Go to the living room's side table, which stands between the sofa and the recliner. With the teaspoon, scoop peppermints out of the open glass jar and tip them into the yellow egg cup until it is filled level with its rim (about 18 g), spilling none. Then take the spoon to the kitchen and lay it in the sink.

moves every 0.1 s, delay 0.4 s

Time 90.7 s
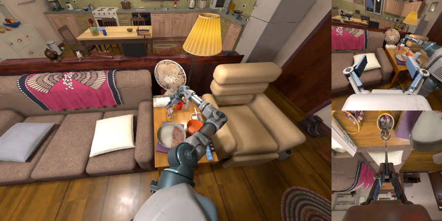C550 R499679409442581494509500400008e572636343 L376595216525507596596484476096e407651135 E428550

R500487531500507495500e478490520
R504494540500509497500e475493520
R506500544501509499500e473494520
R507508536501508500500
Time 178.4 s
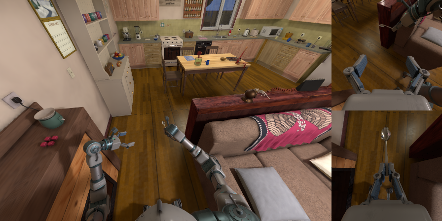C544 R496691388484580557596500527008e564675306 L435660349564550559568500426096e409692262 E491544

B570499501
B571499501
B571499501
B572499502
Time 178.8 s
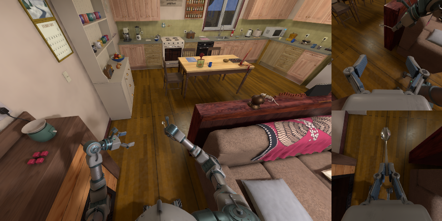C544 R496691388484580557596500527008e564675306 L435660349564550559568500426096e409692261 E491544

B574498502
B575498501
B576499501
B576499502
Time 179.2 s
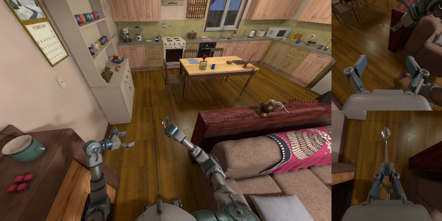C544 R497692388484580557596500527008e564675305 L435660349564550559568500426096e409692260 E491544

B576499502
B575499501
B576499501
B575498502
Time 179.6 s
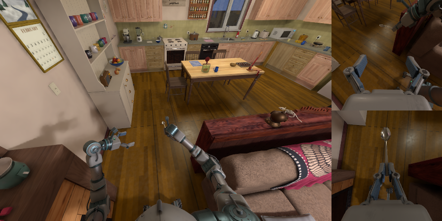C544 R496692388484580557596500527008e564675304 L435660349564550559568500426096e409692260 E491544

B573498502
B573499501
B572499501
B570499501
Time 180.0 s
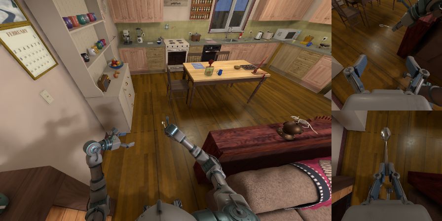C544 R497691388484580557596500527008e564675305 L435660349564550559568500426096e409692260 E491544

B568499502
B566499502
B564499501
B561499501
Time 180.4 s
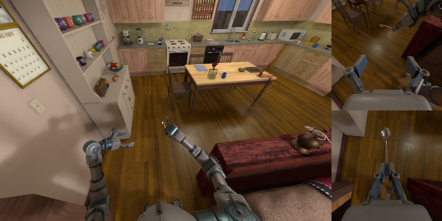C544 R496692388484580557596500527008e564675305 L435660349564550559568500426096e409692260 E491544

B559499501
B556499501
B554499501
B550499501
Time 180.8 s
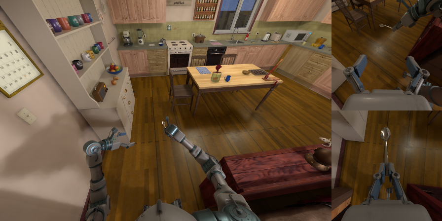C544 R497692388484580557596500527008e564675305 L435660349564550559568500426096e409692261 E491544

B548499501
B544499501
B541499501
B537499501
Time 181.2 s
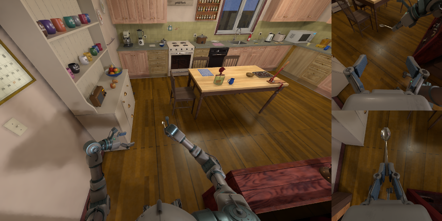C544 R497692388484580557596500527008e564675305 L435660349564550559568500426096e409692261 E491544

B533499501
B529500500
B526500500
B522500501
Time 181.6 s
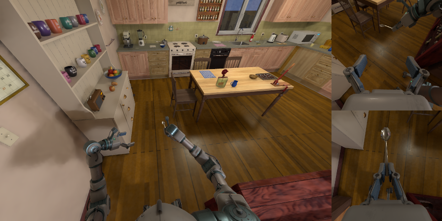C544 R497692388484580557596500527008e564675306 L435660349564550559568500426096e409692262 E491544

B518499501
B513500500
B509500500
B505500500
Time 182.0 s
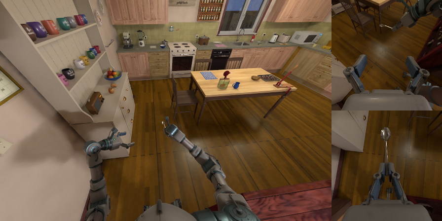C544 R497692388484580557596500527008e564675307 L435660349564550559568500426096e409692263 E491544

B503500499
B504500497
B508499493
B513499488
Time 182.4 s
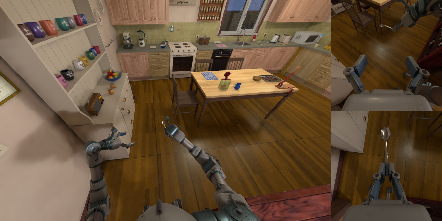C544 R497692388484580557596500527008e564675308 L435660349564550559568500426096e409692263 E491544

B518499484
B523499480
B528499475
B533499471
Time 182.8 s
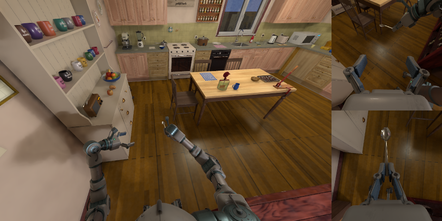C543 R497691389484580557596500527008e564675309 L435660350564550559568500426096e409692264 E491544

B537498467
B540497463
B545497459
B549497457
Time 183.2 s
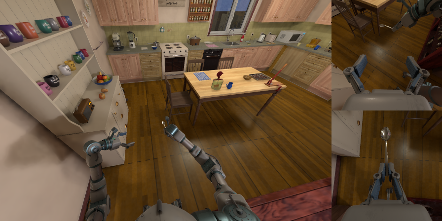C544 R497691388484580557596500527008e563675309 L435660350564550559568500426096e409692262 E491544

B552497453
B555496450
B559495447
B563495444
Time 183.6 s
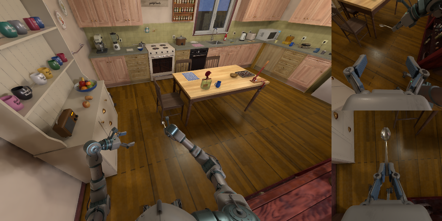C544 R497691388484580557596500527008e563675308 L435660350564550559568500426096e409692261 E491544

B565495442
B567495440
B568494438
B570494436
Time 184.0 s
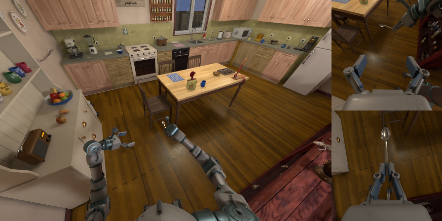C544 R497691388484580557596500527008e564675308 L436660350564550559568500426096e410692260 E491544

B572494435
B573494435
B575494433
B574494433
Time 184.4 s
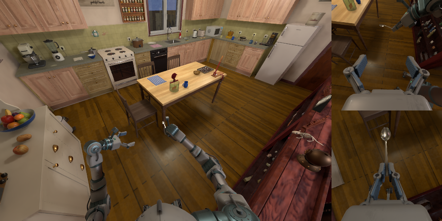C544 R498692388484580557596500527008e564675307 L436660349564550559568500426096e410692259 E491544

B575493433
B574493434
B574493434
B573494433
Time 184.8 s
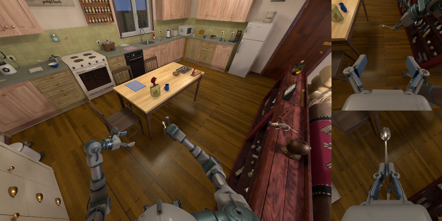C544 R498692388484580557596500527008e564675306 L436660349564550559568500426096e410692258 E491544

B571494435
B571494436
B569494439
B566495440
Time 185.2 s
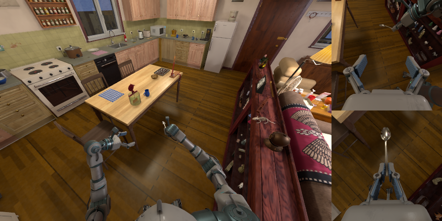C544 R498692388484580557596500527008e564675306 L436660349564550559568500426096e410692259 E491544

B563495442
B562495444
B559496448
B556496450
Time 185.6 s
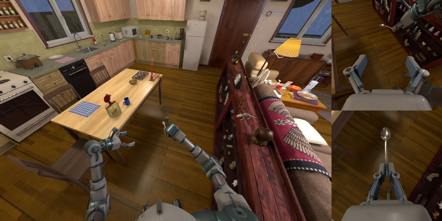C544 R498692388484580557596500527008e564675306 L436660349564550558568500426096e410692259 E491544

B553496452
B549497456
B545497460
B540497464
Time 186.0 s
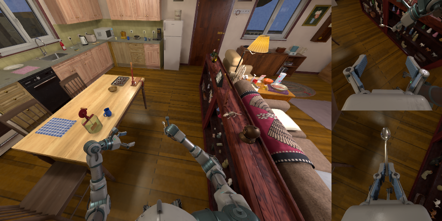C544 R497692388484580557596500527008e564675307 L436660349564550559568500426096e409692259 E491544

B537498467
B532499471
B527499475
B522499479
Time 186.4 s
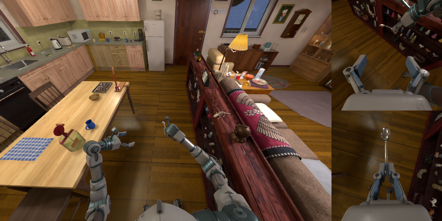C544 R497692388484580557596500527008e564675307 L435660349564550559568500426096e409692260 E491544

B518499484
B514499488
B508500492
B503500497
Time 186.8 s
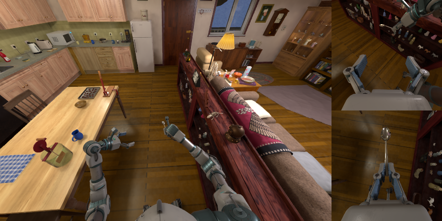C544 R497692387484580557596500527008e563675307 L435660349564550559568500426096e409692261 E491544

hold
hold
hold
hold
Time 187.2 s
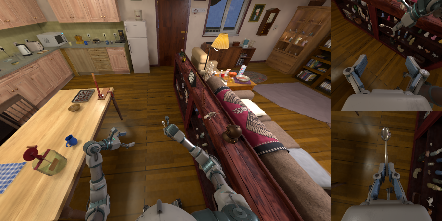C544 R496692387484581557596500527008e563675308 L435660349564550559568500426096e408692263 E491544

hold
hold
hold
hold
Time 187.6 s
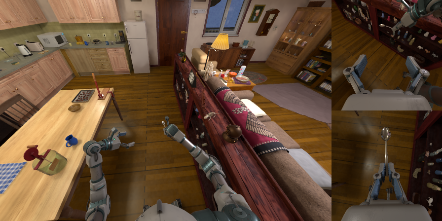C544 R497692388484580557596500527008e564675309 L435660349564550559568500426096e409692264 E491544

B503500500
B506500500
B510500500
B514500500
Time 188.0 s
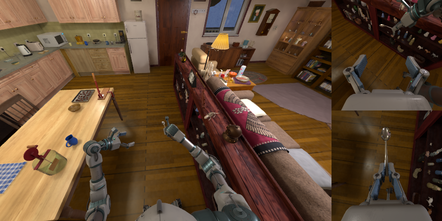C544 R497692388484580557596500527008e564675309 L435660349564550559568500426096e409692264 E491544

B517500500
B520500500
B524500500
B528500500
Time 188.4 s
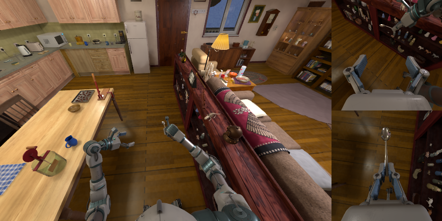C544 R496691388484580557596500527008e563675309 L435660349564550559568500426096e409692264 E491544

B530500500
B533500500
B537500500
B540500500
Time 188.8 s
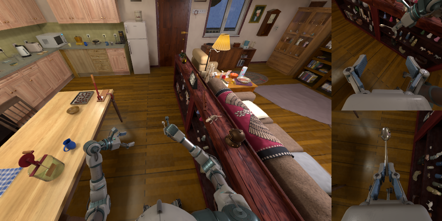C544 R496691388484580557596500527008e564675308 L435660349564550559568500426096e409692264 E491544

B543500500
B545500500
B549500499
B551500499
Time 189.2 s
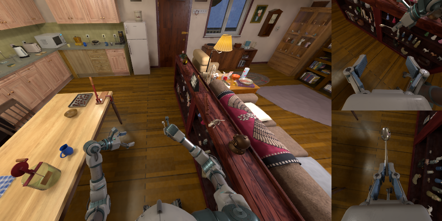C544 R496691388484580557596500527008e564675307 L435660349564550559568500426096e409692263 E491544

B553500500
B556499500
B559499500
B562500500
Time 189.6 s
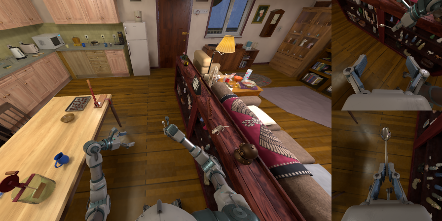C544 R496691388484580557596500527008e564675307 L435660349564550559568500426096e409692262 E491544

B563500500
B564500500
B567500500
B569500500
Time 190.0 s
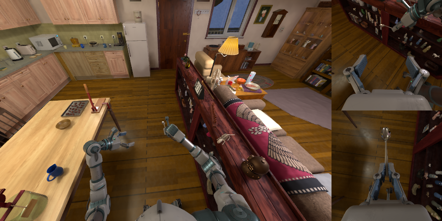C544 R497691388484580557596500527008e564675306 L435660349564550559568500426096e409692261 E491544

B570500500
B571500500
B572500499
B573500499
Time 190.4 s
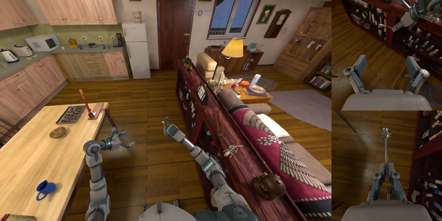C544 R496691388484580557596500527008e564675306 L435660349564550559568500426096e409692261 E491544

B574500500
B576500500
B576499500
B577499500
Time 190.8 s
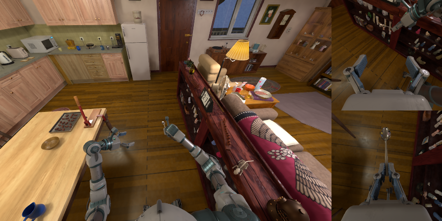C544 R497692388484580557596500527008e564675305 L435660349564550559568500426096e409692260 E491544

B576500500
B575500500
B577500500
B576500500
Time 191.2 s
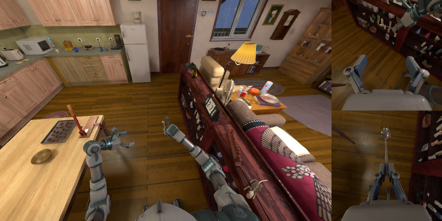C544 R497692388484580557596500527008e564675305 L435660349564550559568500426096e410692260 E491544

B575500499
B575500499
B576500500
B574500500
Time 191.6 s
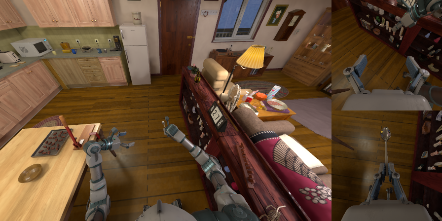C544 R496691388484580557596500527008e564675305 L435660349564550559568500426096e409692260 E491544

B573499500
B571500500
B570500500
B569500500
